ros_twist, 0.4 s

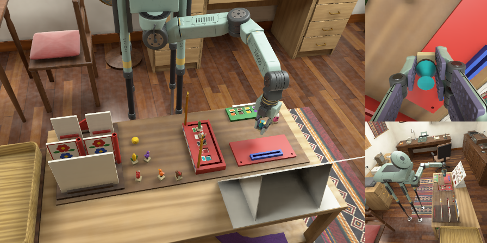R 651 391 837, 0 1 -100, 75 66 0, 23. Base. Camera 1439 -100 1782, -66 14 -74, 15 99 5

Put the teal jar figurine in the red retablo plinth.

twist: {linear: {x: 0.087, y: -0.236, z: -0.002}, angular: {x: -0.01, y: 0.02, z: -0.65}}
gripper: {position: 0.000}
cmd_vel: {linear: {x: 0.000, y: 0.000}, angular: {z: 0.000}}
